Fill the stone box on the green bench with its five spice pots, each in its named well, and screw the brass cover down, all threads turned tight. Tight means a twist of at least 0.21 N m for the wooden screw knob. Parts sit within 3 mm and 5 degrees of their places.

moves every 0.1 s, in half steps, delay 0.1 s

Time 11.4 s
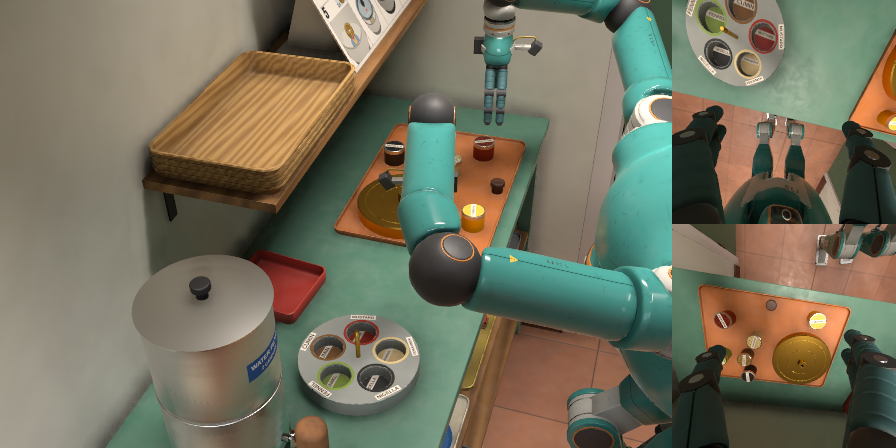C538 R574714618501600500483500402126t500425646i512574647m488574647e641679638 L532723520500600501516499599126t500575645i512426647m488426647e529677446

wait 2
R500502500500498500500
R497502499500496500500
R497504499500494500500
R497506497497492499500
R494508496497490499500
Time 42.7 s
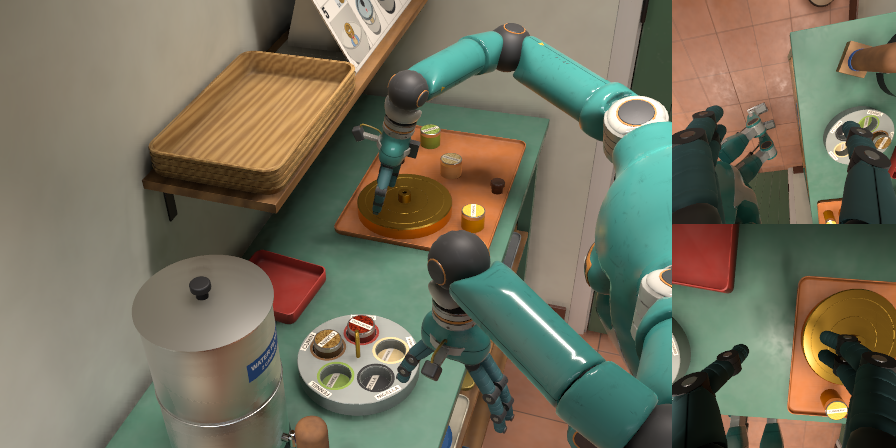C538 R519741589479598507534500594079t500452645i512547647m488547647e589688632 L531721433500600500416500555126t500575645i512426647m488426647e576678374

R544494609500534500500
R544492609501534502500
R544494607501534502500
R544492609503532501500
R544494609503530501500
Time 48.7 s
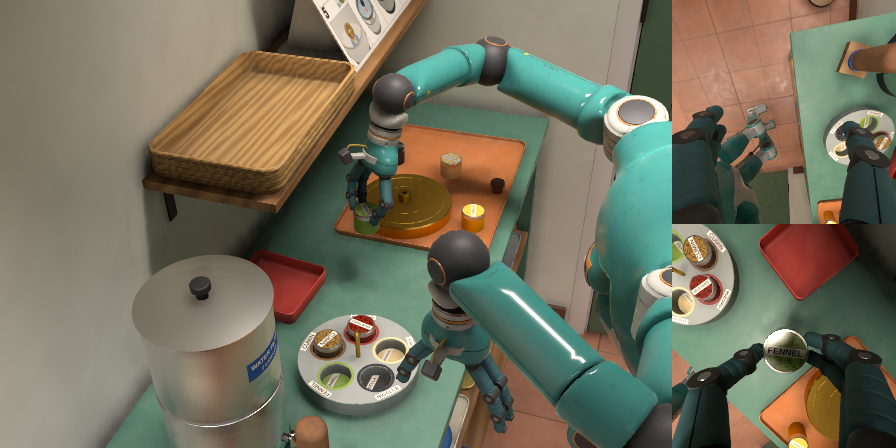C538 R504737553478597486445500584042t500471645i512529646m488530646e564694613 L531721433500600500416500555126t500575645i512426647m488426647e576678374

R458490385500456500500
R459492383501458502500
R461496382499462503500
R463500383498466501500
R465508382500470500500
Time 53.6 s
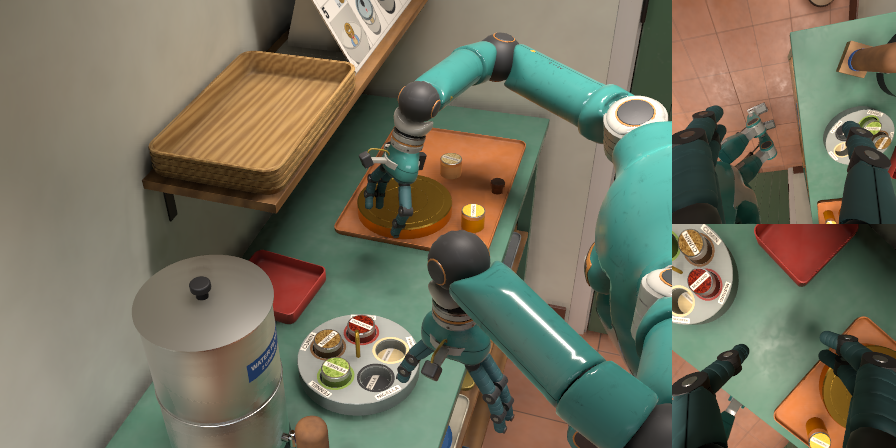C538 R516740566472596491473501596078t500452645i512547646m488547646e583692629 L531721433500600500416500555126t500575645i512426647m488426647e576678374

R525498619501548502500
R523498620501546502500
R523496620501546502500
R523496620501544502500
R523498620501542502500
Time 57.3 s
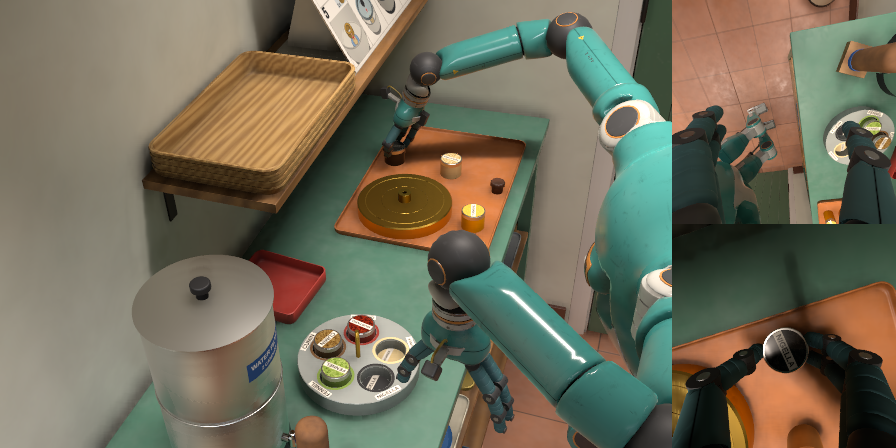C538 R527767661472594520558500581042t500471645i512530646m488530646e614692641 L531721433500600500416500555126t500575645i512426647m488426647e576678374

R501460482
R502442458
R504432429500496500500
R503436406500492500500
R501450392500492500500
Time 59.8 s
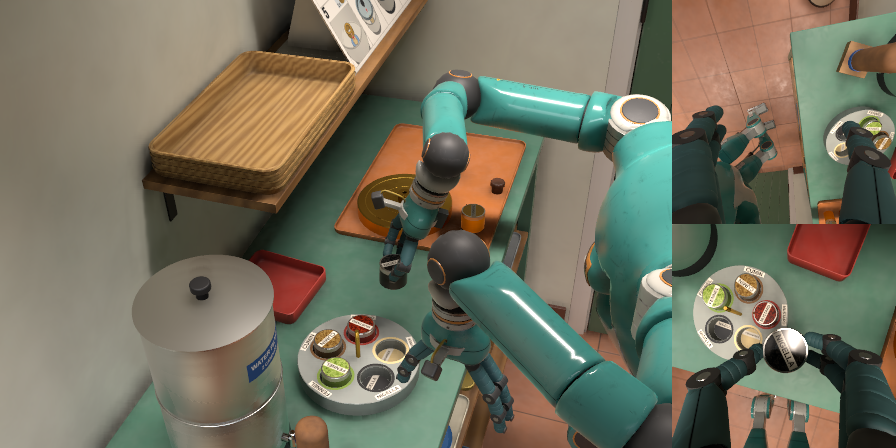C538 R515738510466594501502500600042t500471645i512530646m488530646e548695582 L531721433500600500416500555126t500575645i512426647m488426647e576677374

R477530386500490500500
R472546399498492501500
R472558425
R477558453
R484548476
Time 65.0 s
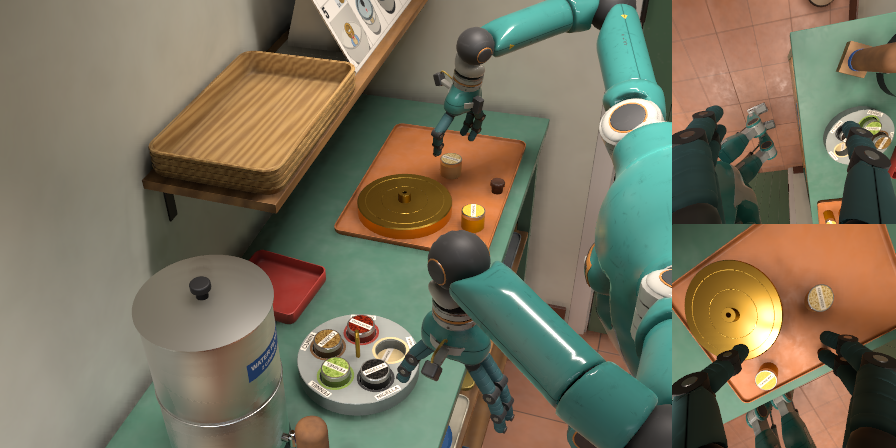C538 R556742628488598514577500564079t500452645i512547646m488547646e636675637 L531721433500600500416500555126t500575645i512426647m488426647e576678374

R517550584500506500500
R510552561
R504544535
R500532515
R498516505
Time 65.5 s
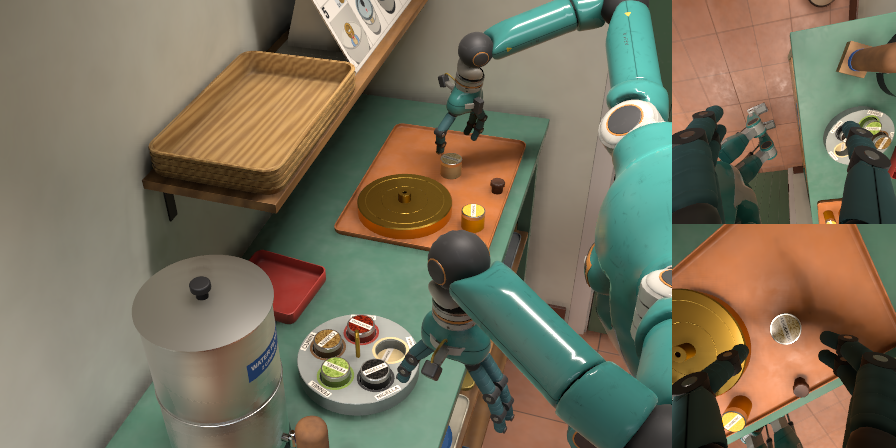C538 R559754643489598514578500562079t500452645i512547646m488547646e637674636 L531721433500600500416500555126t500575645i512426647m488426647e576678374

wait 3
R500500500
hold
hold
R496516506t500509500i500491500m500491500
R491532510t500513500i500488500m500488500
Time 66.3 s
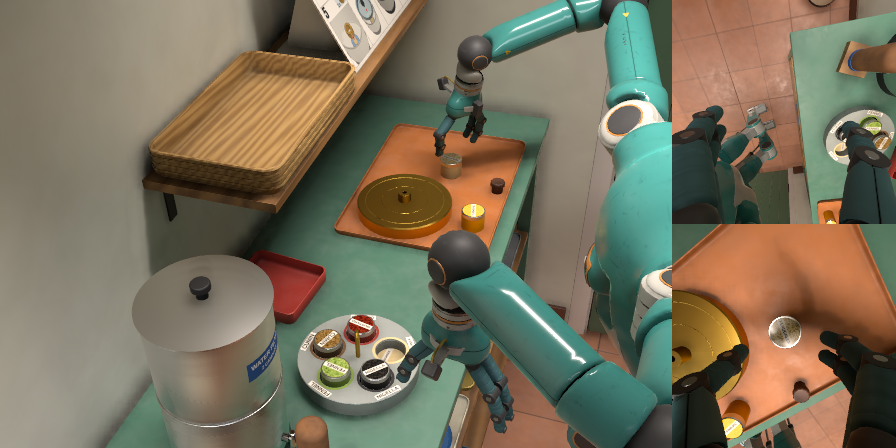C538 R559756643489598514578500562076t500453645i512546646m488545646e637675636 L531721433500600500416500555126t500575645i512426647m488426647e576678374

R491544510t500512500i500488500m500488500
R494548507t500511500i500488500m500488500
R497540503t500501500i500499500m500499500
R496526502t500506499i500495499m500495499
R501514502t500505500i500495500m500495500
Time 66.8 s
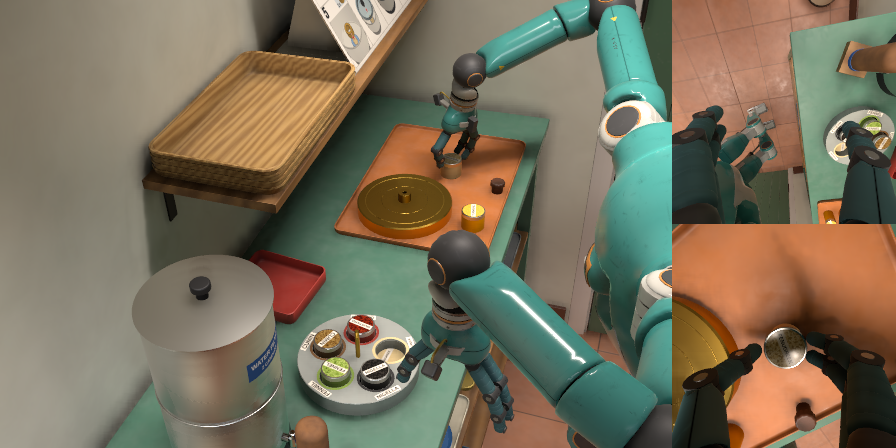C538 R557766645489598514578500562050t500466645i512533646m488533646e632678638 L531721433500600500416500555126t500575645i512426647m488426647e576678374

R500506500i500495500m500495500
R500500500t500500501i500500501m500500501
Rt500506498i500497499m500496499
Rt500512497i500492498m500491498
Rt500515495i500489497m500489497
Rt500514496
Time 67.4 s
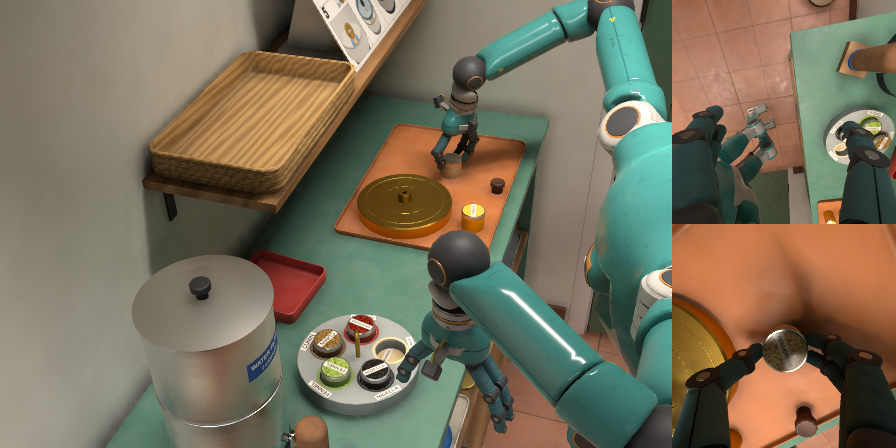C538 R557767645489598514578500562043t500470645i512530646m488530646e632678638 L531721433500600500416500555126t500575645i512426647m488426647e576678374

Rt500515496i500488497m500488497
R499496498
R500480494i500488498
R498460486
R494438464500496500500
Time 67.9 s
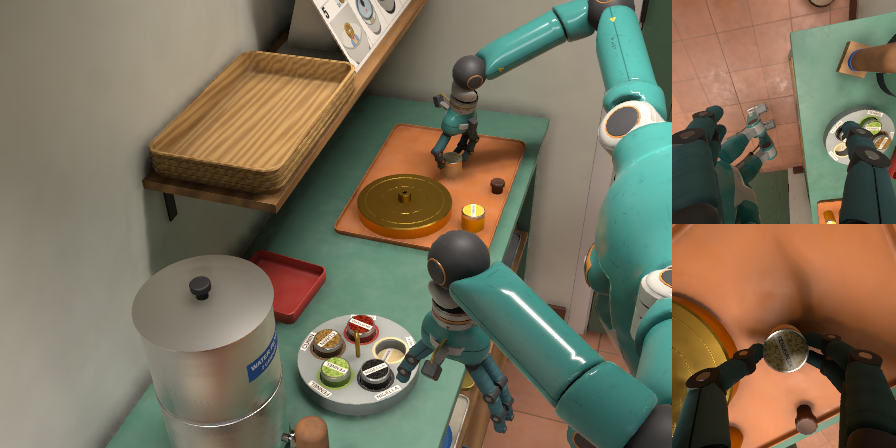C538 R557764644489598514578500562042t500471645i512529646m488530646e633677637 L531721433500600500416500555126t500575645i512426647m488426647e576678374

R489426440499492498500
R481432415499486498500
R475446396500482500500
R471460387500480500500
R468474384500478500500
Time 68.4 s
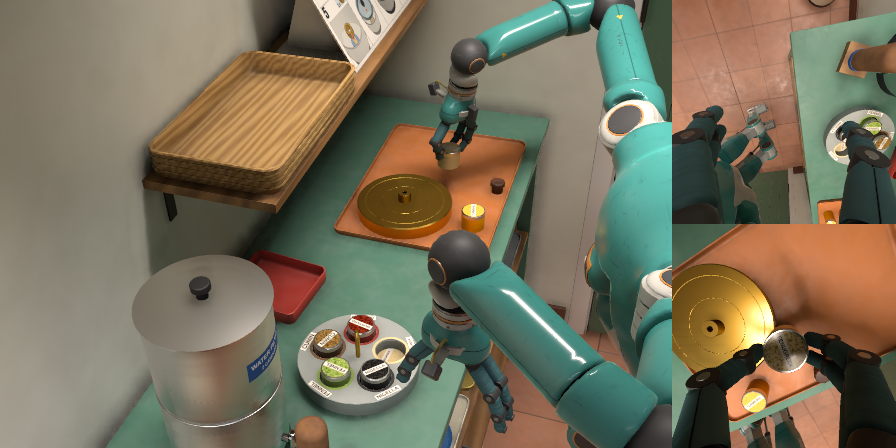C538 R552747622487598513570500571042t500471645i512529646m488530646e628679638 L531721433500600500416500555126t500575645i512426647m488426647e576678374

R466482384500476500500e413532503
R467486382500474500500
R466488380500472500500
R466494380499472498500
R464492381498472501500e385528461
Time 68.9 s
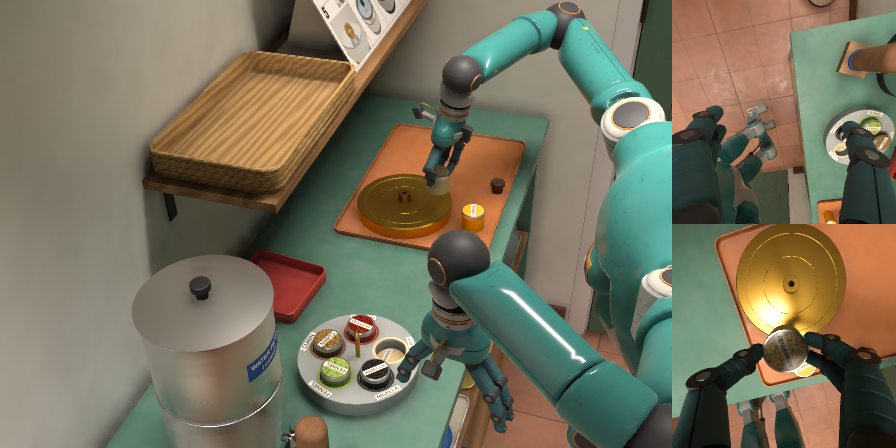C538 R542743590485598510551499586042t500471645i512529646m488530646e600688636 L531721433500600500416500555126t500575645i512426647m488426647e576678374

R464492379498470501500e389518450
R466490380500470500500
R467490382500472500500
R465490382500472500500
R464492379500472500500
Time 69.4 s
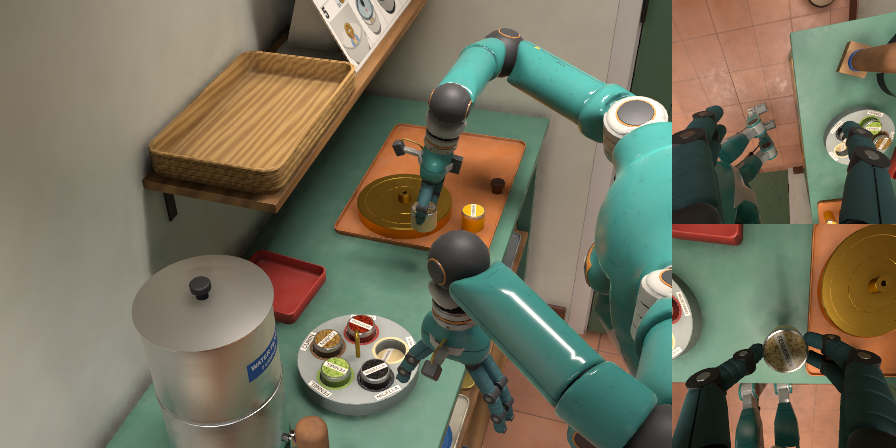C538 R532740556483598505526500597042t500471645i512529646m488530646e569693618 L531721433500600500416500555126t500575645i512426647m488426647e576678374

R466494380500474500500e423502406
R466496380498476501500e435496403
R466502380498478501500
R465510382498482501500
R467524386498484501500
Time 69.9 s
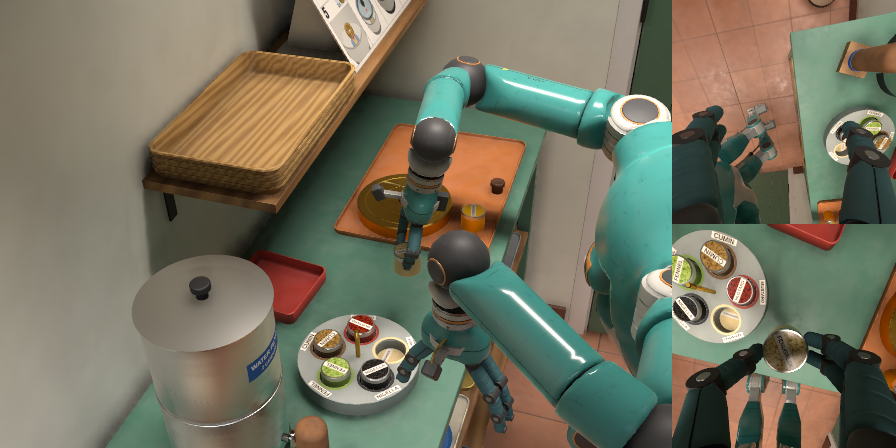C538 R520740520483599500501500600042t500471645i512529646m488530646e551694590 L531721433500600500416500555126t500575645i512426647m488426647e576678374

R469540398501486502500
R477552421
R484556444498498501500
R490548470
R495534487
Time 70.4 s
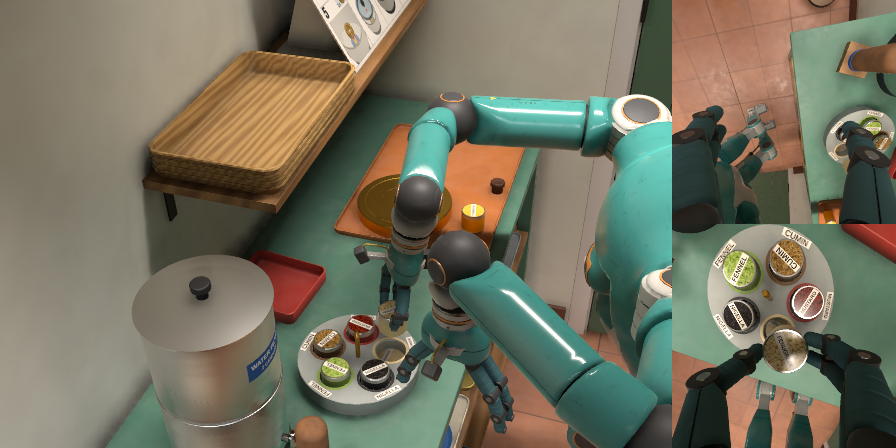C538 R514752501483599500495500600042t500471645i512529646m488530646e546700572 L531721433500600500416500555126t500575645i512426647m488426647e576678374

R498516496
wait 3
R500500500
hold
hold
R500508500501500502500
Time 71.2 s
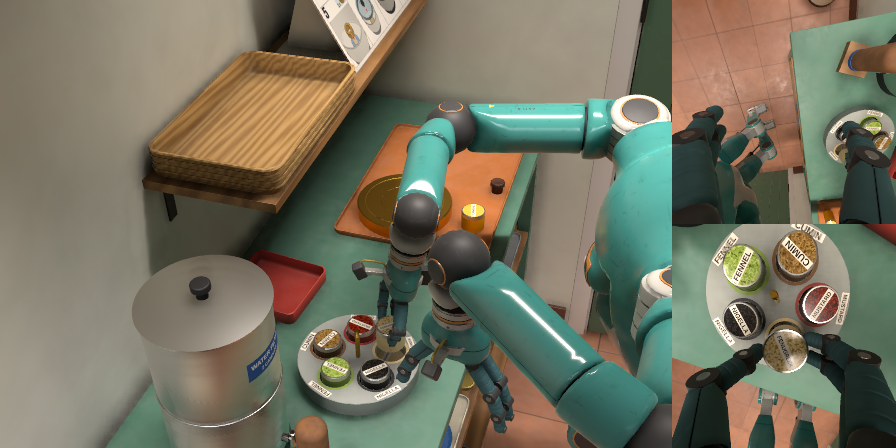C538 R514755500483599499495500600042t500471645i512529646m488530646e546701572 L531721433500600500416500555126t500575645i512426647m488426647e576678374

R502516499503500501500
R502522499
R500526500
R498528501
R498530501
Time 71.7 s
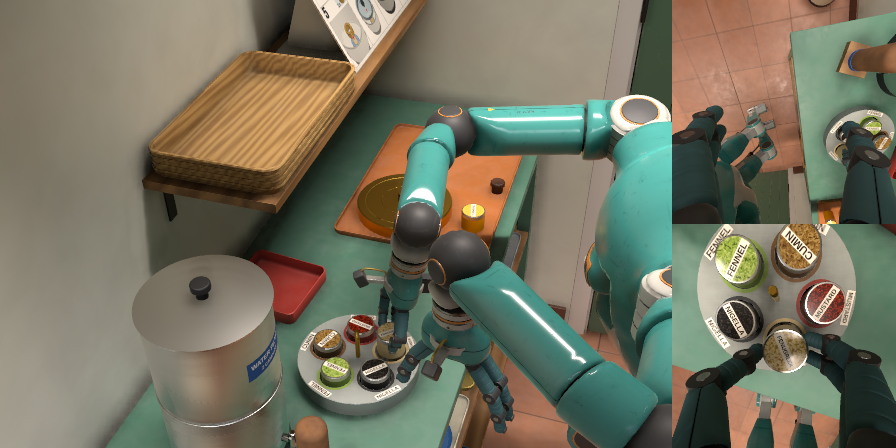C538 R514762500482598500495499600042t500471645i512529646m488530646e546705571 L531721433500600500416500555126t500575645i512426647m488426647e576678374

R500526500
R500518500
R500508500
hold
hold
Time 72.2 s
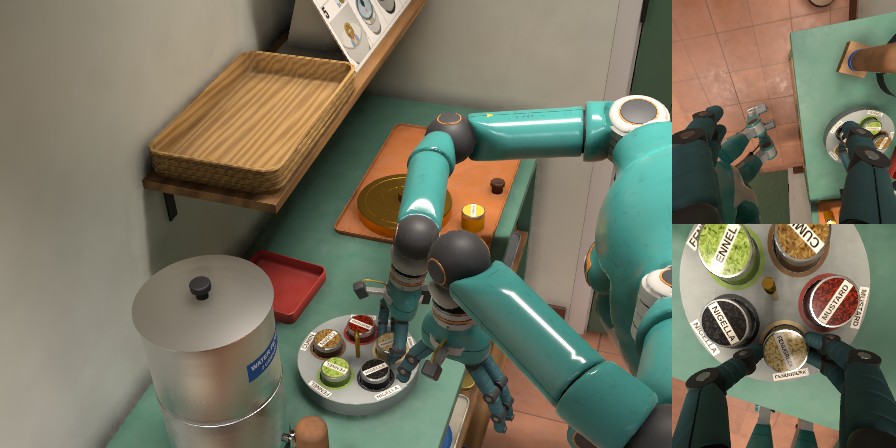C538 R514765500482598500495499600043t500470645i512530647m488530646e546707571 L531721433500600500416500555126t500575645i512426647m488426647e576678374

Rt500507499i500494499m500494499
R500500500t500500501i500499500m500500501
R500498500t500499500i500501500m500502500
R500496500t500498500i500503500m500503500
R500482504t500497500i500504500m500504500
R501464513t500492500i500508500m500508500
R505446535500504500500t500491500i500508500
R509436559500506500500
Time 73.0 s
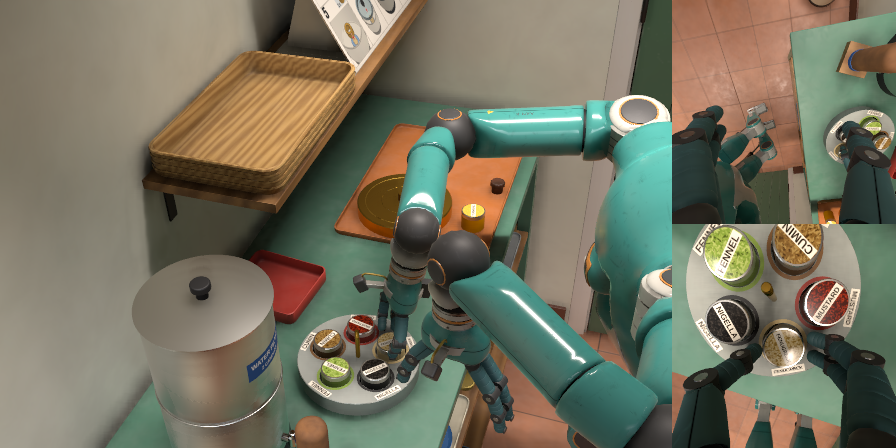C538 R515758503482598500496499600058t500462645i512537647m488538647e546703575 L531721433500600500416500555126t500575645i512426647m488426647e576678374

R512438582499510498500t500497500
R513448596500512496500
R512460605500514496500
R514470609501516497500
R515478612500520496500
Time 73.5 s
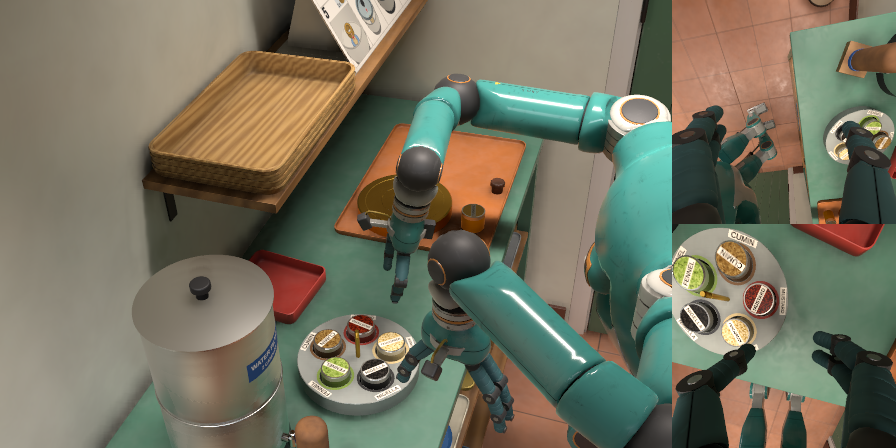C538 R518745530484599502508499600064t500459645i512540647m488540647e554696598 L531721433500600500416500555126t500575645i512426647m488426647e576678374

R513482611498520496500
R514484615498520496500e560486584
R514486615500520496500e567480581
R514488613500520496500
R513488611498520496500
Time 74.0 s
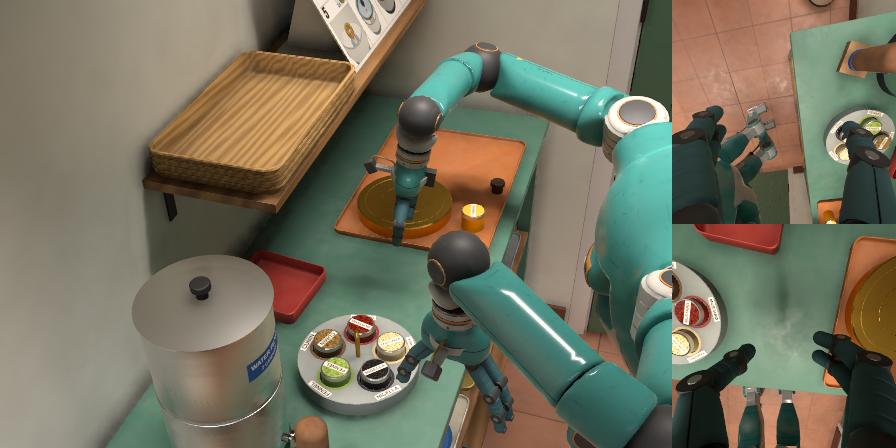C538 R523740562488599504527500596064t500459645i512540647m488540647e572692620 L531721433500600500416499555126t500575645i512426647m488426647e576678374

R514492613498520496500
R514494613498518496500
R514500613498516496500
R512508614501516497500
R509524607501512497500
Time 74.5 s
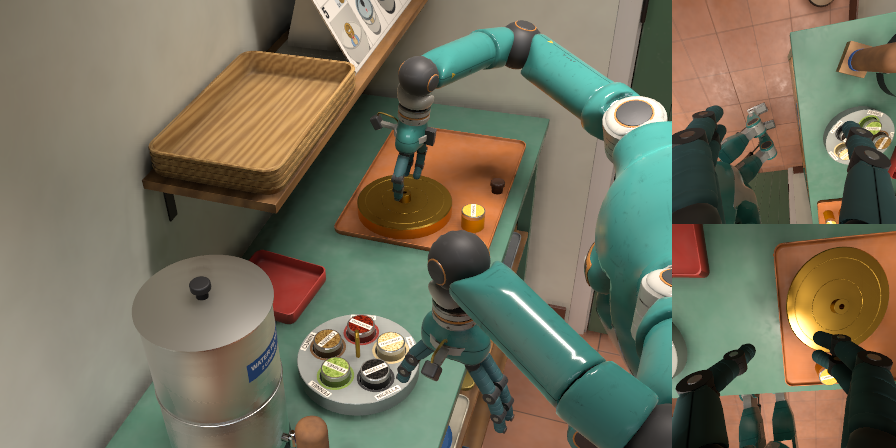C538 R528740593492600504543500590064t500459645i512540647m488540647e593690634 L531721433500600500416500555126t500575645i512426647m488426647e576678374

R506538595499508498500
R504546574500506500500
R501548549
R498540527
R498528512
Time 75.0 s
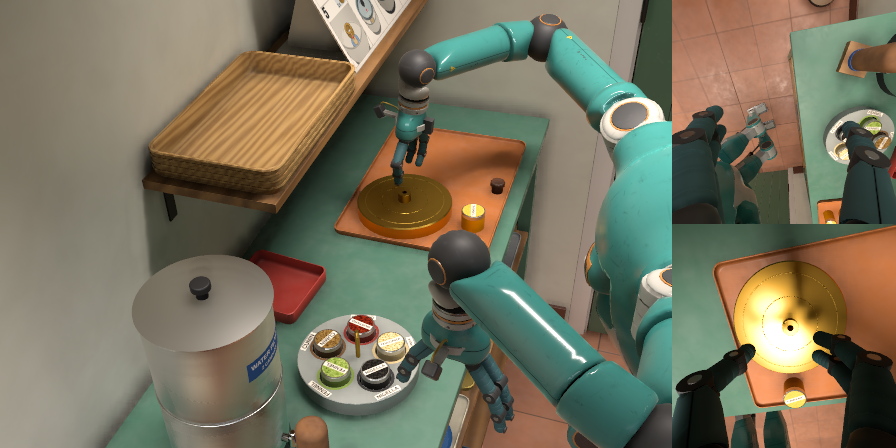C538 R529751611492600504547500588064t500459645i512540647m488540647e602692638 L531721433500600500416500555126t500575645i512426647m488426647e576678374

R500516504e502494499
Re500496500
hold
hold
hold
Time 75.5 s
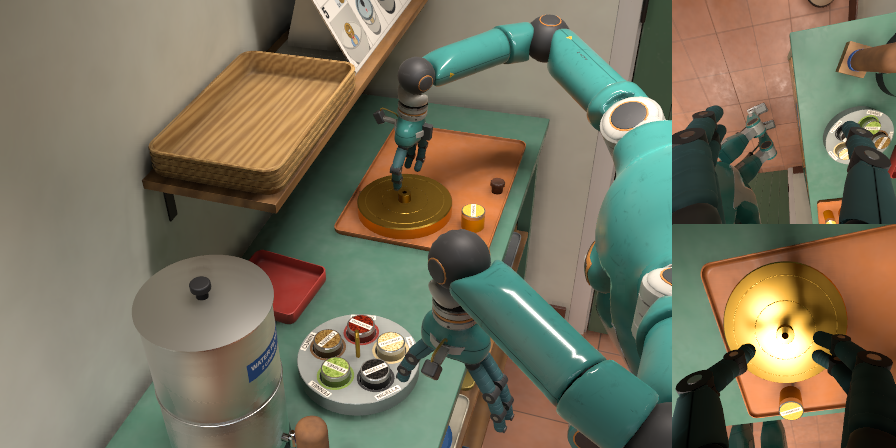C538 R529753612492600504547500588064t500459645i512540647m488540647e602692638 L531721433500600500416500555126t500575645i512426647m488426647e576677374

hold
R497516499t500504500i500496500m500496500
R497534499t500512500i500488500m500488500
R498546501t500512500i500488500m500488500
R498550501t500512500i500488500m500488500
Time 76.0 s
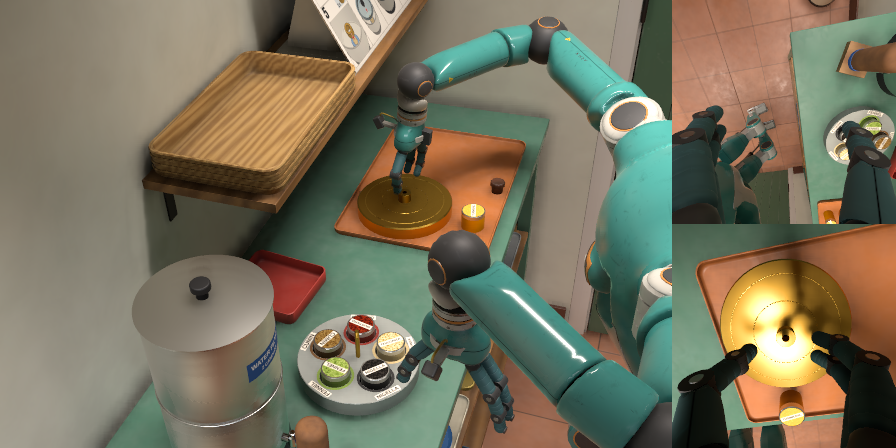C538 R528758612492600504547500588050t500466646i512533647m488533647e601694638 L531721433500600500416500555126t500575645i512426647m488426647e576677374

R498542501t500512500i500488500m500488500
R498528501t500512500i500488500m500488500
R498514501t500503499i500497499m500497499
Rt500511496i500491497m500491497
Rt500519492i500486495m500486495
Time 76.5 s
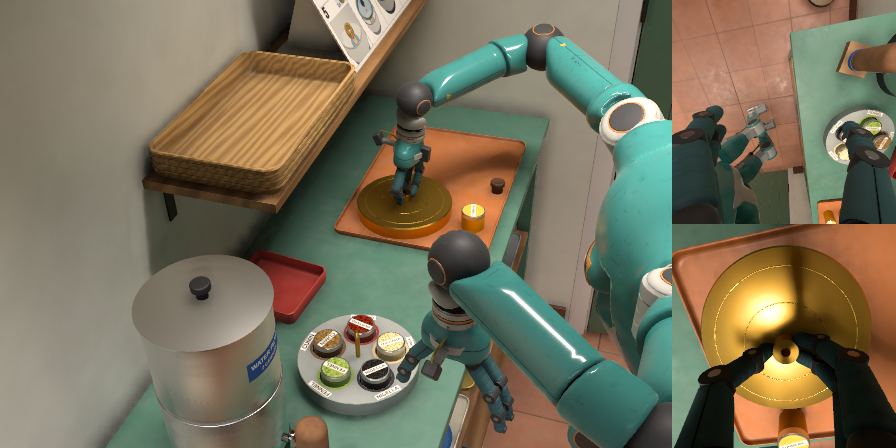C538 R528766612492600504547500588023t500480645i512519646m488520646e601696638 L531721433500600500416500555126t500575645i512426647m488426647e576677374

Rt500523490i500483494m500482494
Rm500482494
Rt500522489i500483493m500481493
Rt500523489i500482493
hold
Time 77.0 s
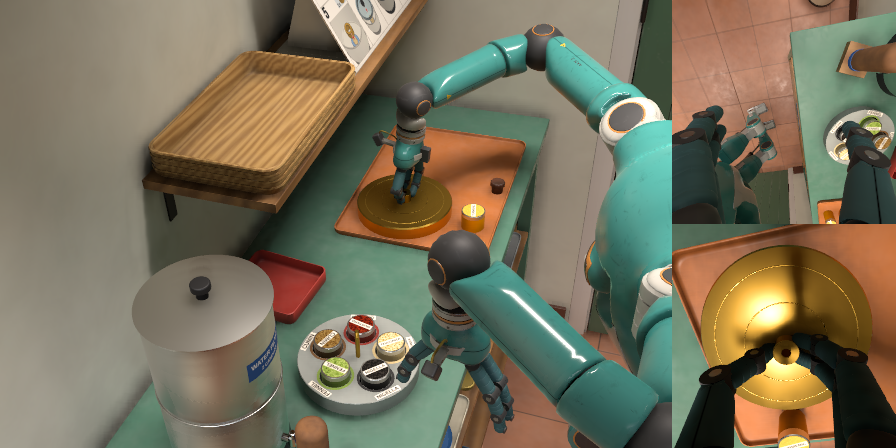C538 R528766612492600504547500588017t500483644i512517645m488518646e601696638 L531721433500600500416500555126t500575645i512426647m488426647e576677374

hold
R498482494i500483493
R494460485
R488438464500496500500
R480426441500490500500e464484485 Le501500502
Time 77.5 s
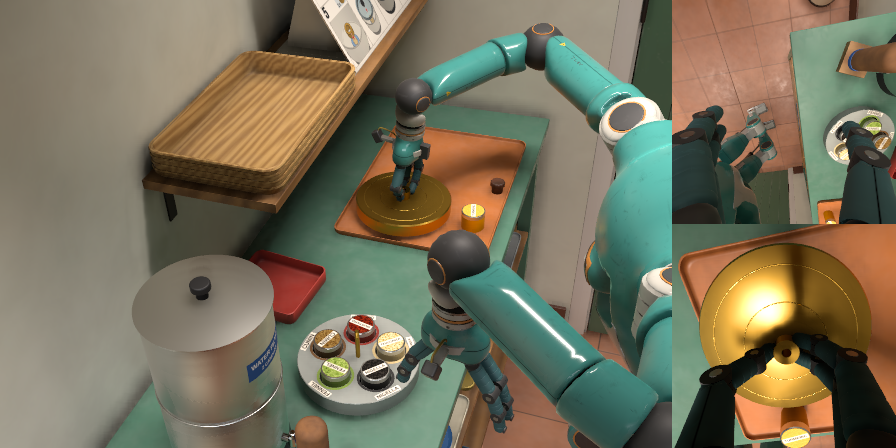C538 R527761609492600504547500588017t500484644i512517646m488517646e598695637 L531721433500600500416500555126t500575645i512426647m488426647e576677374

R476430419500484500500e446490474
R473440403500480500500e434496471
R474452394500476500500e428498460
R475462389500474500500e424496451
R477470386500472500500
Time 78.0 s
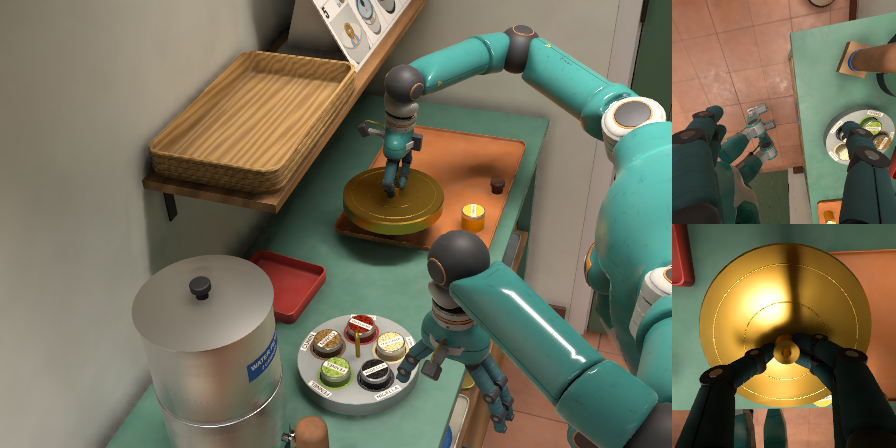C538 R519745584492600503530500595017t500484644i512517646m488517646e580693627 L531721433500600500416500555126t500575645i512426647m488426647e576677374

R477472384500470500500
R477476384500470500500
R477474384500468500500
R477476386500468500500
R477478384498470501500
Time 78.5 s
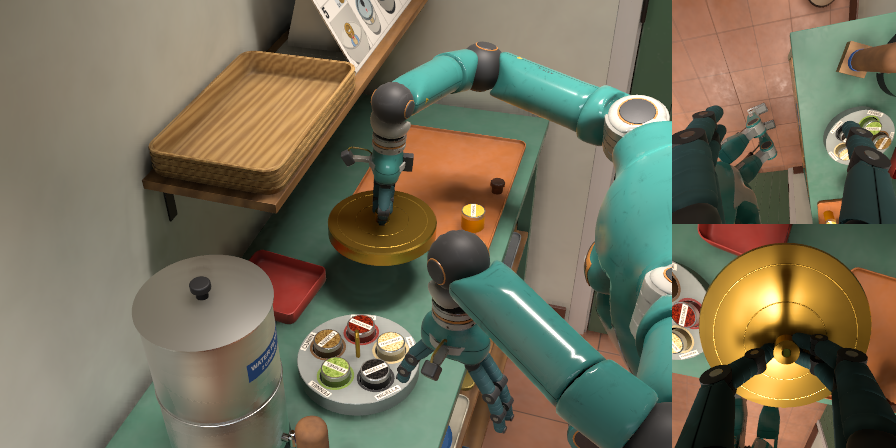C538 R512738552492600500501500600017t500484644i512517646m488517646e560693607 L531721433500600500416500555126t500575645i512426647m488426647e576677374

R477480384500470500500
R476482382500470500500
R476490382499474503500
R476498382499478503500
R478512388500482500500
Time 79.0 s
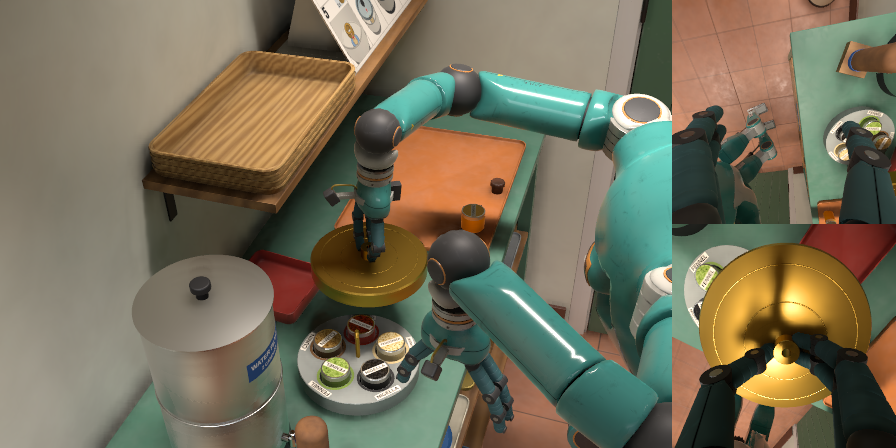C538 R505734520492600498474500597017t500484644i512517646m488517646e548691580 L531721433500600500416500555126t500575645i512426647m488426647e576677374

R479528396500484500500
R483544421
R488550444499496503500
R493544473
R497530488
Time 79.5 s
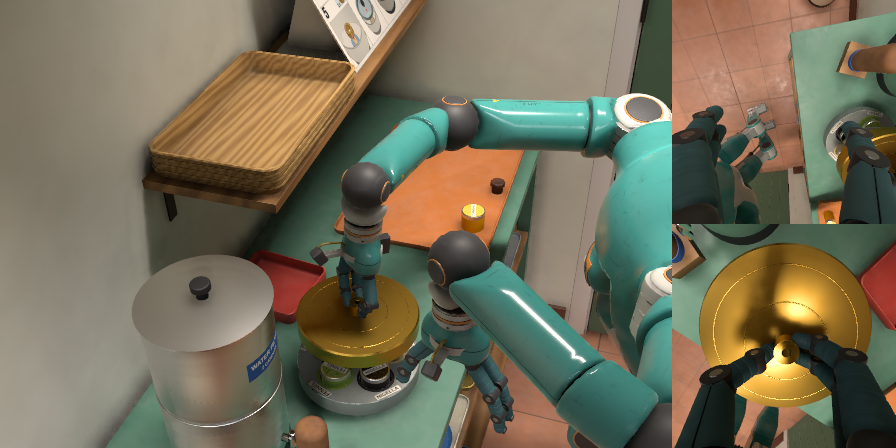C538 R500745498492600497465500594017t500483644i512517646m488517646e545696561 L531721433500600500416500555126t500575645i512426647m488426647e576677374

R498514496
hold
hold
hold
hold
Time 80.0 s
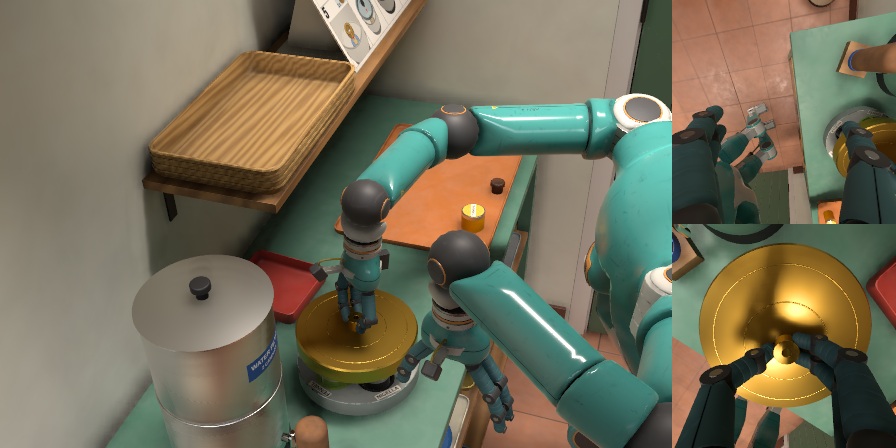C538 R500748497492600497465500594017t500484644i512517646m488517646e545697561 L531721433500600500416500555126t500575645i512426647m488426647e576677374

R501498502502500499500
R503502501505500496500
R503506501507500495500
R502508499
R500508500
R500510500
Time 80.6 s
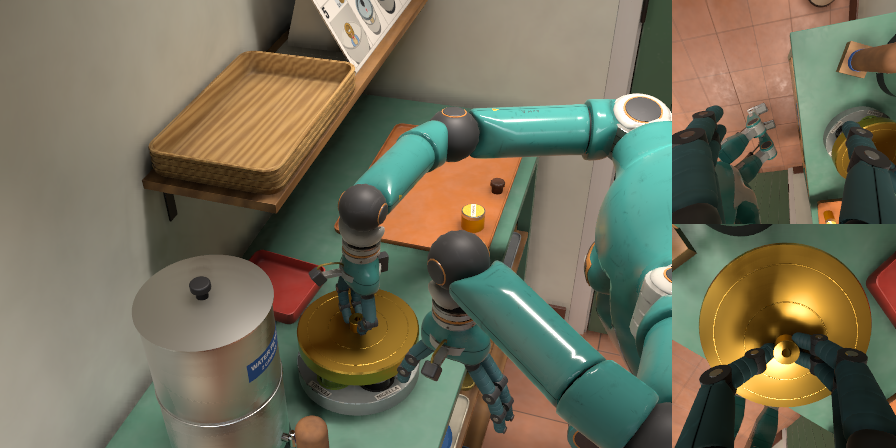C538 R500749497494600500465498594017t500484644i512517646m488517646e545697558 L531721433500600500416500555126t500575645i512426647m488426647e576677374

R500510500
R500510500
R500510500
R500508500
R500508500
